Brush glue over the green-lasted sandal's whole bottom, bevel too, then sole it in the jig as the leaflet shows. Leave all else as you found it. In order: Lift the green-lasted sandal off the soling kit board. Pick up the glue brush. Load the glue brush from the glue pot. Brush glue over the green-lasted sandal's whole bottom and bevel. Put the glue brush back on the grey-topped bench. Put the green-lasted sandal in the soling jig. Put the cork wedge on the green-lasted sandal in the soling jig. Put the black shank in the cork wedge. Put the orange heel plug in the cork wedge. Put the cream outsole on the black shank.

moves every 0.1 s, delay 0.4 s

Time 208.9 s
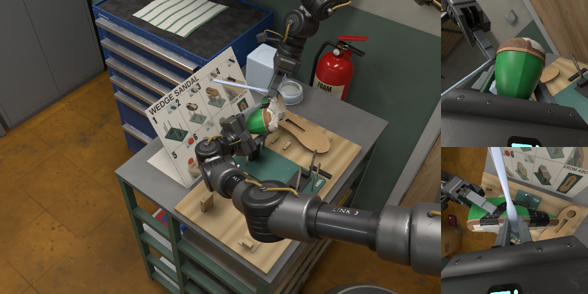C549 R538701480468592479508525597017e618620510 L535711467572501570541581457074e528679365

R492490474497501501500 L502495502497500501500
R496488483494502501500 L502493502493500502500
R500486491495502501500 L502494502494499502500
R503487496498501501500 L502496502496499501500
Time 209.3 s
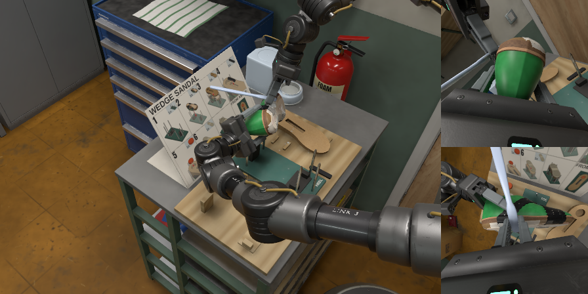C549 R536698468468593481509523597017e612618505 L534712466572501570540581457074e528680365

R503492499
R501496500500501500500 L500498498
hold
hold
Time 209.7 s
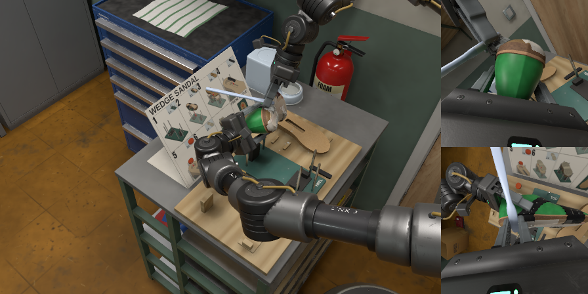C549 R534693462467591477511528595017e612617504 L535711466571508570539579452074e525675364

hold
hold
hold
hold
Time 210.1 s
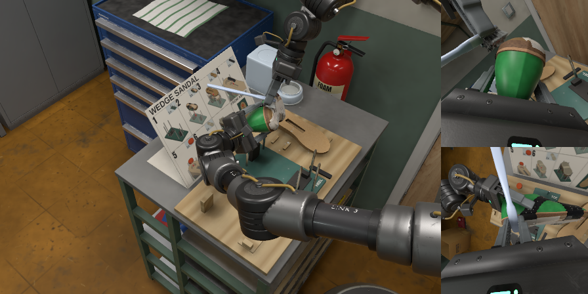C549 R535691462466591476512529595017e613616505 L535710466571509570538578450074e524673363

hold
R501498501500499500500 L500499499502500499500
R503498503501498500500 L501500500504500499500
R502503503 L501500500504500499500
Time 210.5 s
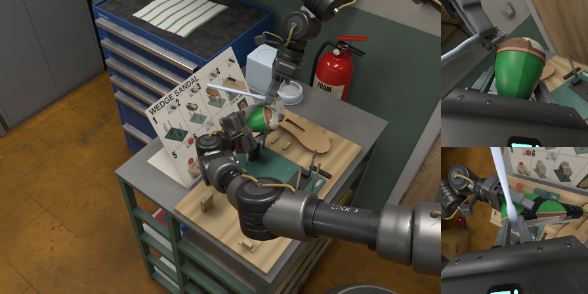C549 R535691462466591477512529595017e613616505 L535710466571509570538578450074e524674363

R500508501501499500500 L501499500503500499500
R498510499 L500498500502500499500
R497508497
R497503494500503500500 L501497499497501500500
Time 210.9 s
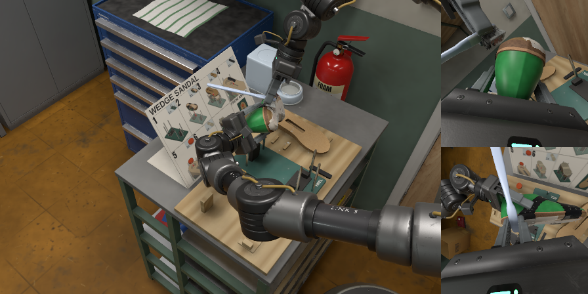C549 R535691463467591477510528595017e614616505 L535711466571507570539579452074e525676364

R496497491500506501500 L502494500493500502500
R495491487503511501500e492490489 L502491501490500504500
R495487484507516502500e486482480 L502491501489500504500
R498488484513521504500e480477470 L501492500490500503500
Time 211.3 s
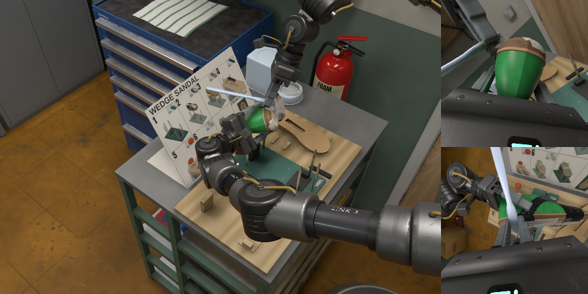C549 R534694463467592477510527596017e612618504 L534711466571506570539579453074e525676364

R501491485517524507500 L501494499491500502500
R502493489517521508500 L500495499494500502500
R502495492513515508500 L500496500497500501500
R501498499503503502500 L501498501500500500500
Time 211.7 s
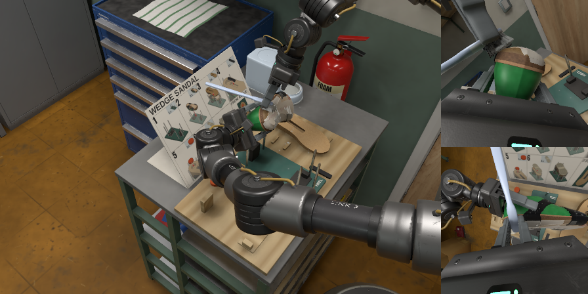C549 R532690458461592491528521594017e607611497 L535709467571520568535573441074e521665363

R500502505493492495500 L501500501503500499500
R498506511485483492500 L501501501506500497500
R498509513481477492500 L501502501508500496500
R501512514484477495500 L500502500511500496500
